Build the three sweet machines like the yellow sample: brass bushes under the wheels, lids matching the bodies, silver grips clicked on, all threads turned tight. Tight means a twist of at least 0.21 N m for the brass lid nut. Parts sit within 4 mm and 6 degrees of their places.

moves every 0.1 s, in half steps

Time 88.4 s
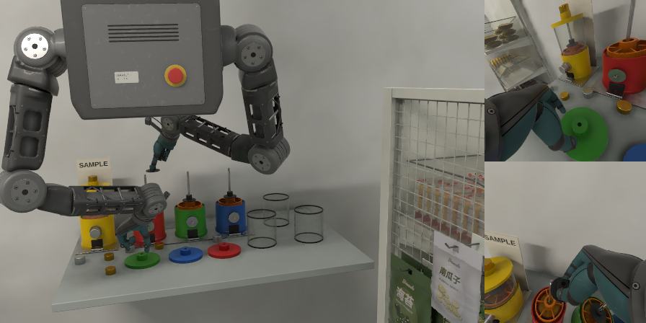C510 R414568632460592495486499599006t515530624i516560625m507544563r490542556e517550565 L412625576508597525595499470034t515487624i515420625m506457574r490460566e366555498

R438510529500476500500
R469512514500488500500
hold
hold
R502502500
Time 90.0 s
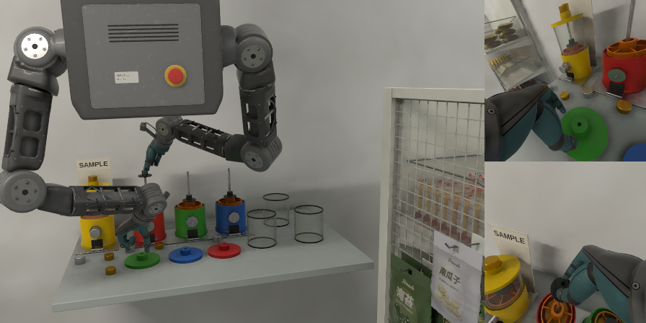C510 R408574634461592493478499598006t515530624i516560625m507544563r490542556e512549569 L412625576508597524595499470034t515487624i515420625m506457574r490460566e366555498

R500512500
R500512500
R500512500
R500514498
R500500500
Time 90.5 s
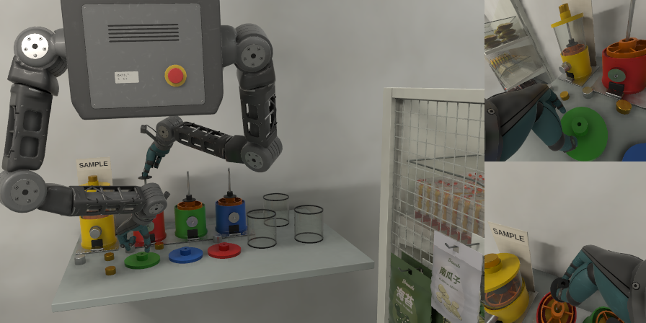C510 R408576634460591493478498598007t516530624i516559625m507544563r490542556e512549568 L412625576508597524595499470034t515487624i515420625m506457574r490460566e366555498

hold
hold
hold
hold
hold
R500500498
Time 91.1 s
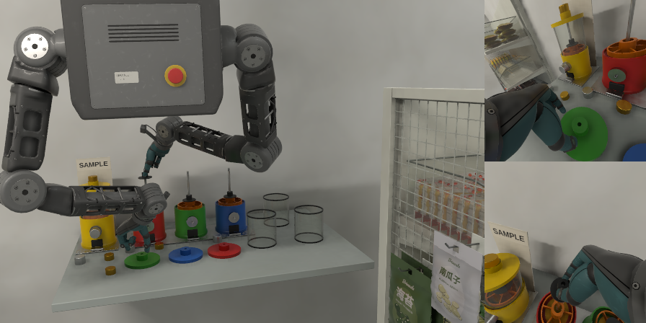C510 R408576634461592492478499598007t516530624i516560625m507544563r490542556e512549568 L412625576508597524595499470034t515487624i515420625m506457574r490460566e366555498

R500496498502500500500
hold
hold
R500502502
R500506502
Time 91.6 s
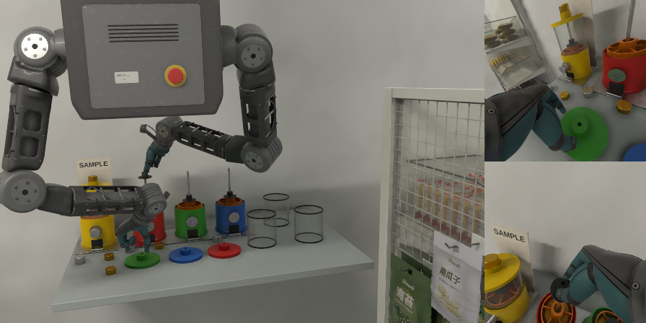C510 R408575634461592493478498598007t516530624i516560625m507544563r490542556e512549568 L412625576508597524595499470034t515487624i515420625m506457574r490460566e366555498

R500510500
R500514500
R500500500
hold
hold
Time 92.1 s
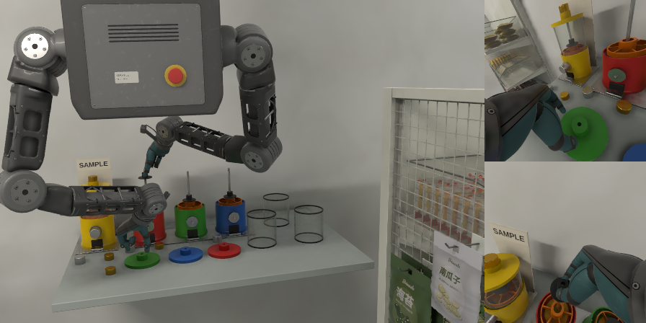C510 R408575634461592493478498598007t516530624i516559625m507544563r490542556e512549568 L411625576508597524595499470034t515487624i515420625m506457574r490460566e366555498

hold
hold
hold
hold
R500498500
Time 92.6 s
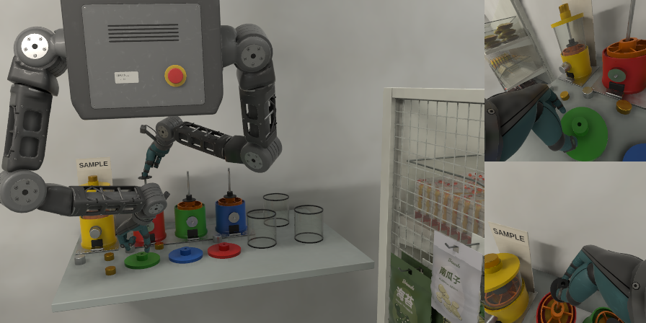C510 R408575634461592493478498598007t516530624i516559625m507544563r490542556e512549568 L412625576508597524595499470034t515487624i515420625m506457574r490460566e366555498

R500496500500500502500
R500496498
R502500498
R502504498
R500508500
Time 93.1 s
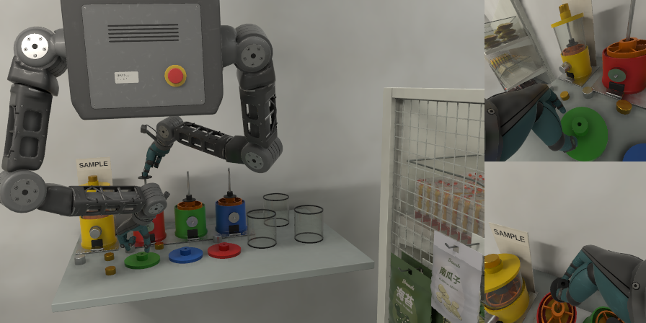C510 R408575634460591493478498598007t516530624i516559625m507544563r490542556e512549568 L412625576508597524595499470034t515487624i515420625m506457574r490460566e366555498

R500512500
R500512500
R500510500
hold
hold
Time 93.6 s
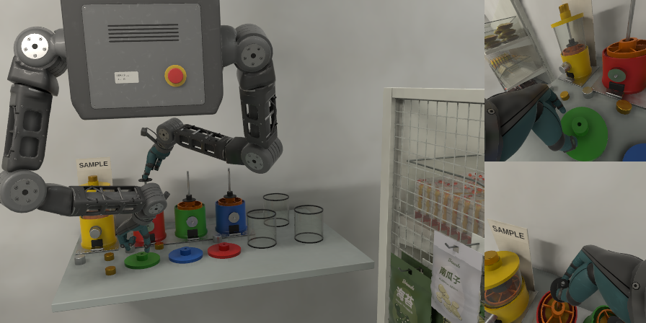C510 R408578634460591493478498598007t516530624i516559625m507544563r490542556e512550567 L412625576508597524595499470034t515487624i515420625m506457574r490460566e366555498

hold
R500528500
R500558500
R500586500
R500590500
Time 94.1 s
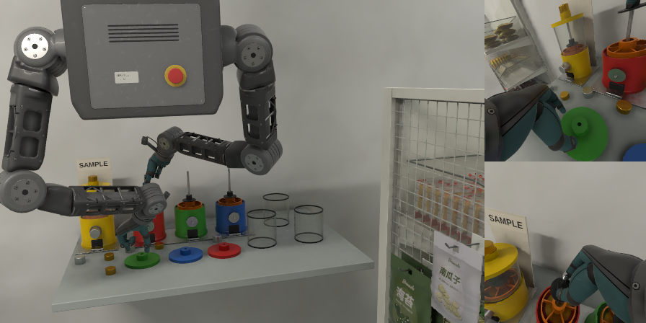C510 R408587634460591493478498598007t516530624i516559625m507544563r490542556e511551565 L412625576508597524595499470034t515487624i515420625m506457574r490460566e366555498

R500582502
R500562500t501515495i503486495m500501500r500501500e494502494
R500532500t500505499i501495499r500501500
R502510502t500499500i500501500m500499500r500499500
Rt500497500i499503500m500499500r500499500
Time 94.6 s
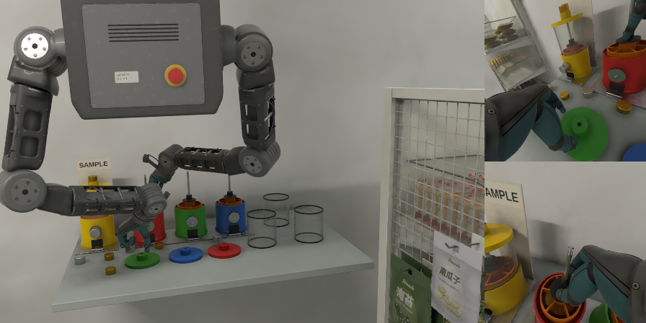C510 R408600635460591493478498598008t516529624i516561626m507545563r490543556e510551563 L412625576508597524595499470034t515487624i515420625m506457574r490460566e366555498

Rt500495500i499505500
R500502500t499490500i499512499m500500505r500499504
Rt499489500i499510500m500500504r500498506
Rt499491500i500506500m499500508r500499508
Rt499499500m499500506
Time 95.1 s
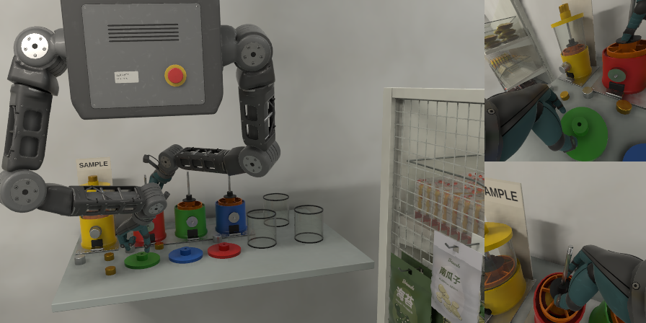C510 R408601635460591493478498598025t515518624i515572625m507543568r490540562e510551563 L412625576508597524595499470034t515487624i515420625m506457574r490460566e366555498

Rt500504500m500500506r500500504
Rm500500502
Rm500500502
hold
hold
R508476502
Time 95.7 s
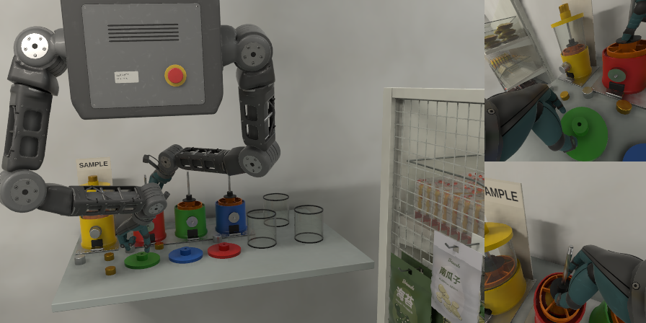C510 R408600635460591493478498598021t515521624i515572626m506543574r490540566e510551563 L412625576508597524595499470034t515487624i515420625m506457574r490460566e366555498

R522452505
R545434511
R563434512
R562444507
R546460501
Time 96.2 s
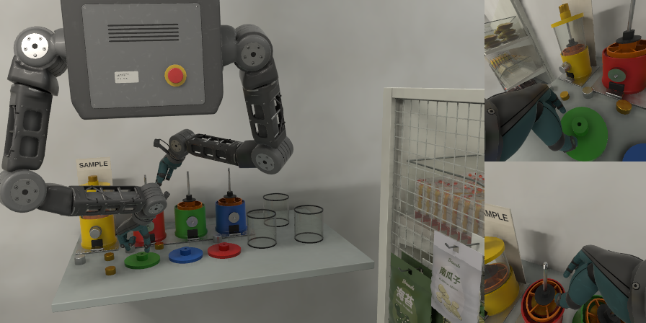C510 R419587636460591493478498598021t515521624i515572626m506543574r490540566e521549564 L412625576509597524595499470034t515487624i515420625m506457574r490460566e366555498

R522478497
hold
hold
hold
R500500500t500498501i500503500m500501501
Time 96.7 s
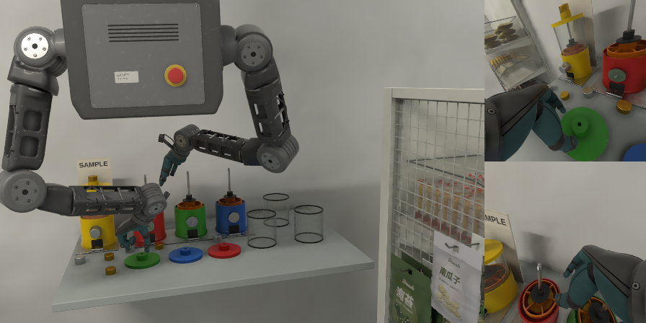C510 R422584636460591493478498598021t515521624i515572626m506543574r490540566e524549564 L412625576508597524595499470034t515487624i515420625m506457574r490460566e366555498

Rt499485502i500518499m499503510r500500506
Rt499465497i501536493m498527534r498509529
Rt500453487i502548484m497565538r497547548
Rt500459482i504535486m499579521r494581534
Rt500475484i504523487m500557501r498574512
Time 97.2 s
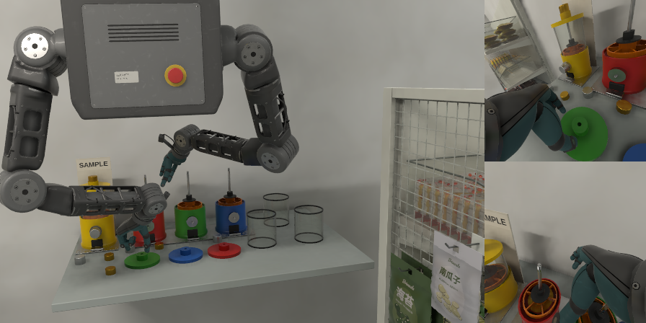C510 R422584636460591493478498598096t515475616i517620613m503601616r486582615e524549564 L412625576508597524595499470034t515487624i515420625m506457574r490460566e366555498

Rt500489491i504509494m501528493r502548490
Rt500496496m500511496r503519491
hold
R512494497500504498500t500507507i500488510m500489510r500489509
R533480492498512496500t500512510m500488510r500488510
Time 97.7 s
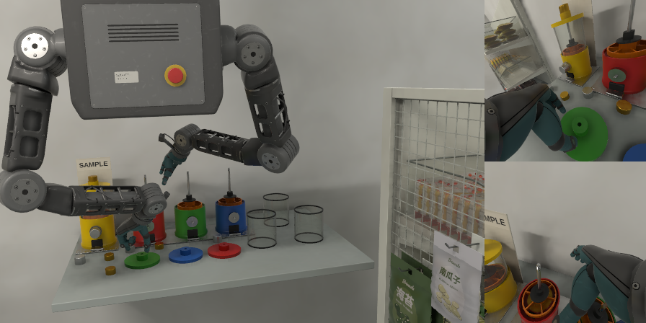C510 R423583636460591493479498598096t515465608i521627609m504628611r488628607e524549563 L411625576508597524595499470034t515487624i515420625m506457574r490460566e366555498

R561466485496520492500t500512509i500489509m500488509r500489508e535496486
R585452479495528488500i500497502m500497501e547494481
R603452476495534486500t500499499i500497501m500498500e553492475
R614464474495540484500t500494496i500499500m500499500
R618488472493540484500t500498499i500499501
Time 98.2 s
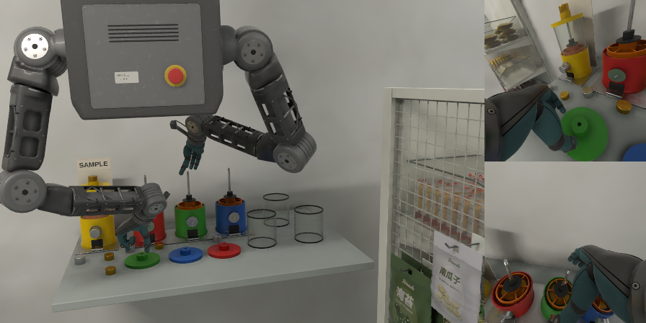C510 R448573630469595500508503600096t515473614i521616618m504617619r488617615e535548557 L412625576509597524595499470034t515487624i515420625m506457574r490460566e366555498

R620514473493540482500t500502501
R616536472493538482500t500504502
R612552474493538484500t500504502i500499500e549486453
R610560474495538484500t500507503i500495502m500497501e547484454
R611562476495538484500t501501501i501500500m500500501
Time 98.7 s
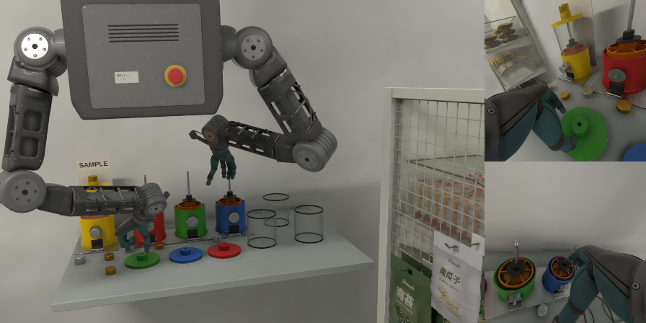C510 R477584623483599503541504591096t515480618i521613619m504615620r488617615e547545545 L412625576509597524595499470034t515487624i515420625m506457574r490460566e366555498

R609560476495536484500t500499500i500501499m500501500
R607560476495536484500
R605558476495536484500
R601558478495536486500i500501500e522486471
R587548481495530488500
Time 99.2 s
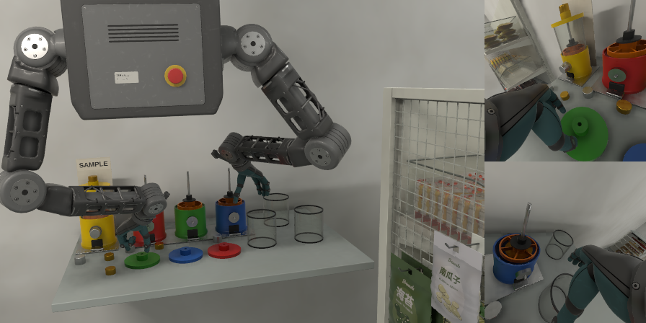C510 R504599617496600501568502573096t515477618i521616618m504617619r488617615e554541535 L411625576508597524595499470034t515487624i515420625m506457574r490460566e366555498

R567536486497522490500
R539522490498514494500
R516510497
hold
hold
hold
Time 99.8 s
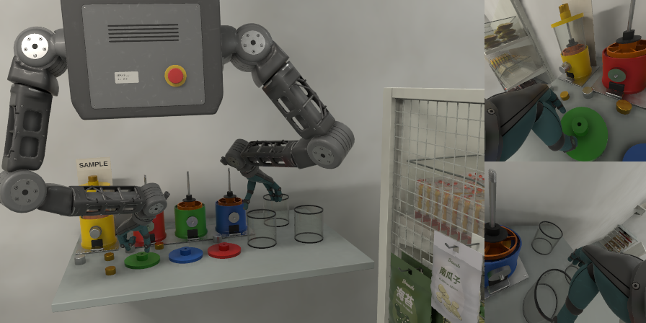C510 R511603615500600500574500567096t515477618i521616618m504617619r488617615e556540532 L412625576508597524595499470034t515487624i515420625m506457574r490460566e366555498

R500522500
R500542500498500500500t500505503i500495503m500495503r500496503
R500552500
R498544500i500495503m500495503r500496503
R500526500t500507503i500495503m500495503r500495503
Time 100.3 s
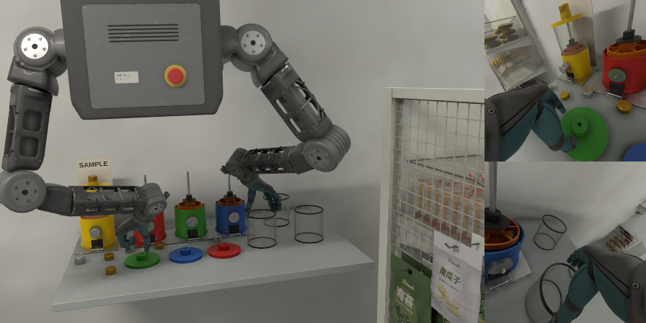C510 R511610615500600499574500567096t515481620i521612621m504612622r488614618e553542532 L411625576508597524595499470034t515487624i515420625m506457574r490460566e366555498

R500510500i500495503m500495503r500495503
Rt500505502i500495502m500495502r500495503
Ri500494502m500495501r500495502
Rt501498499i500499500m500495500r500494501
Ri500502499m500494500r500495500
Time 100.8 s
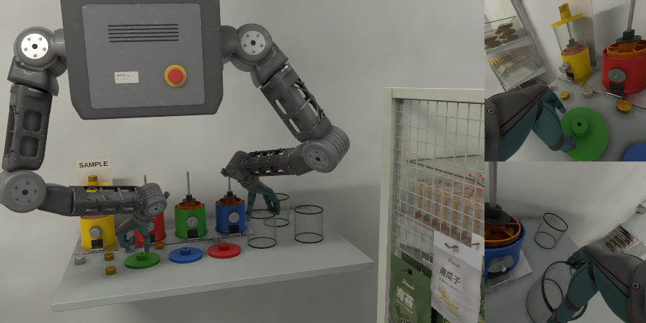C510 R511613615500600500574500567096t515486622i521605624m504605625r488606622e553543532 L412625576508597524595499470034t515487624i515420625m506457574r490460566e366555498

Rm500494500r500496500
Rt500505501i500499500m500498500r500497500
Rt500516504i500493502m500497501
Rt500526505i500488504m500495501
Rt500525504i500488503m500490501
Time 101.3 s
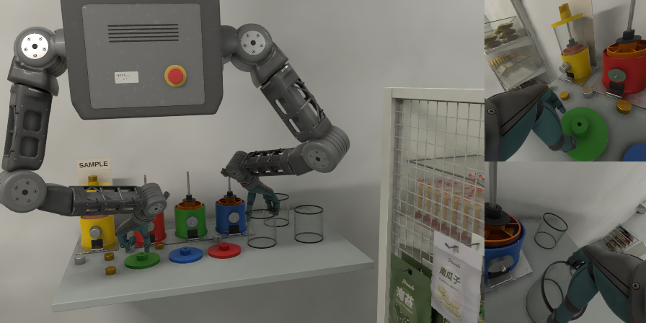C510 R511613615500600500574500567096t515490623i521604624m504604625r488600622e553543532 L412625576508597524595499470034t515487624i515420625m506457574r490460566e366555498

R500486500t500524504i500486504m500486501r500498500
R500458500500498500500t500524504i499485504e516488507
R488428505500492500500e521482513
R467406516500478500500m500488500e519484523
R443398523500466500500e510488535
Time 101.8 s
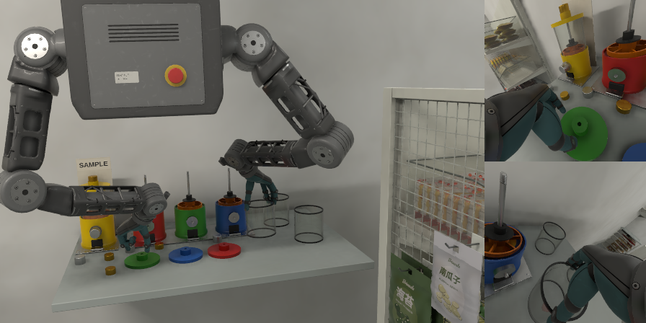C510 R510603616500600500571500570096t515488623i521604625m504602626r488599622e556540534 L412625576509597524595499470034t515487624i515420625m506457574r490460566e366555498

R426398528500456500500e503492546
R420398532500450500500e497494554
R418400534500448500500e489496559
R418400534500450500500e482498565
R416400533500450500500e476498571
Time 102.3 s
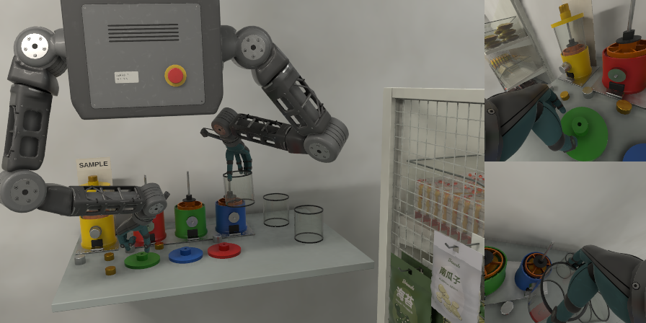C510 R489575624501600500534500594096t515488623i521604625m503602625r488599622e555538548 L412625576508597524595499470034t515487624i515420625m506457574r490460566e366555498

R416398531500450500500
R418398532500450500500
R418400534500448500500
R414404535500448500500
R406424537500448502500
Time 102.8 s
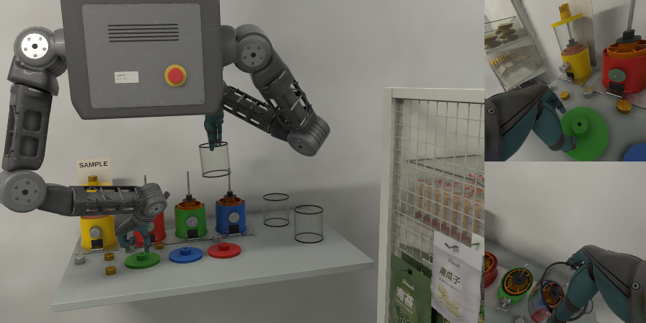C510 R468550633502600500490500599096t515488623i521604625m503602625r488599622e545537568 L412625576508597525595499470034t515487624i515420625m506457574r490460566e366555498

R392456542500446502500
R396502540498452500500
R412544535500462500500
R445582521500476502500
R475604509
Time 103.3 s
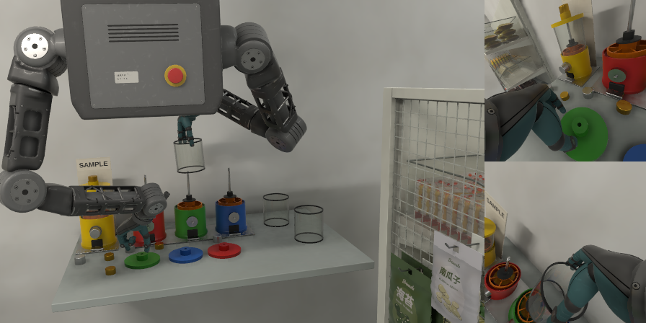C510 R445552642502600500454501589096t515488623i521604625m503602625r488599622e531537579 L411625576508597525595499470034t515487624i515420625m506457574r490460566e366555498

R496614502
R502614500e512520465
R502602498
R502580500
R502550500500500500500i499487503m502488500r499499500
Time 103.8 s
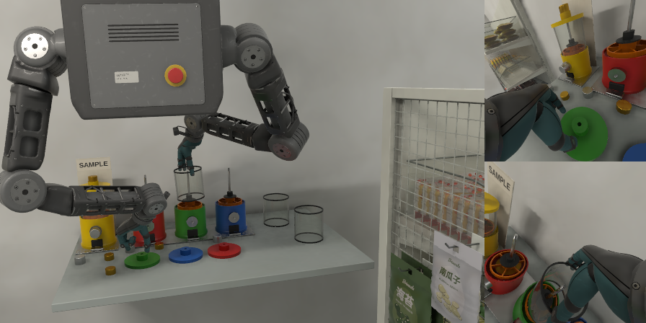C510 R445578642501600500454501589096t515488623i521604625m503602625r488599622e532542571 L412625576508597524595499470034t515487624i515420625m506457574r490460566e366555498

R502522500
R502504500
hold
hold
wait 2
R500502500498500504500
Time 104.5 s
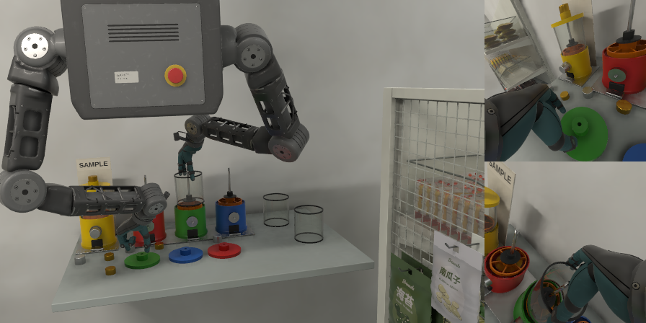C510 R445580642501600500453501589096t515488623i521604625m504602625r487599622e532542570 L412625576508597524595499470034t515487624i515420625m506457574r490460566e366555498

R498504500498500506500
R500508500498500504500
R500510500
R500512500
R498510500
